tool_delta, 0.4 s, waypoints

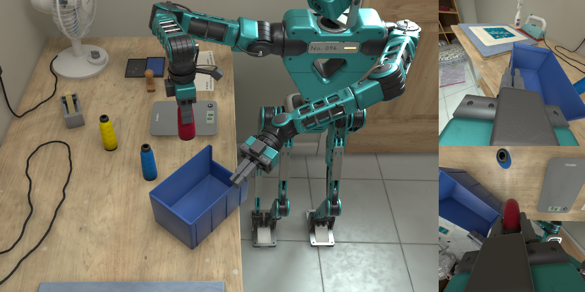R -93 849 939, 0 100 0, -22 0 97, 35. L 43 944 784, -64 24 -73, -75 0 66, 7. Camera 1075, 0 72 69, 100 0 0

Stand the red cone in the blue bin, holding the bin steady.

R492424487501500542491 L500500500500500500493
